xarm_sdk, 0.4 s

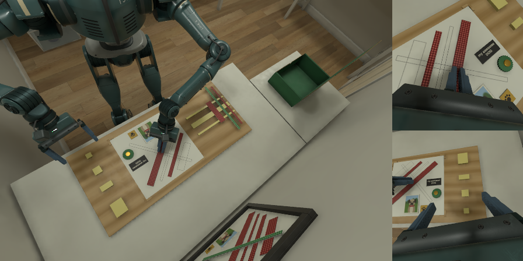R 489 -244 156, 55 22 -81, 37 -93 0, 110. L 559 24 36, 45 -34 -83, -60 -80 1, 7. Base. Camera 753 -11 802, -27 26 -93, 39 91 15
right.set_servo_cartesian([488.6, -243.7, 156.3, 180.0, -36.3, 22.0])
right.set_gripper_position(846)
left.set_servo_cartesian([559.4, 24.2, 36.2, 179.6, -34.2, -36.3])
left.set_gripper_position(52)
base.move(0.0, 0.0, 0.0)

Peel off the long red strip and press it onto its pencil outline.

right.set_servo_cartesian([488.4, -243.5, 155.9, 180.0, -36.3, 22.0])
left.set_servo_cartesian([559.6, 24.3, 25.8, 179.5, -34.1, -36.3])
left.set_gripper_position(3)
base.move(-0.1, -0.1, 0.0)
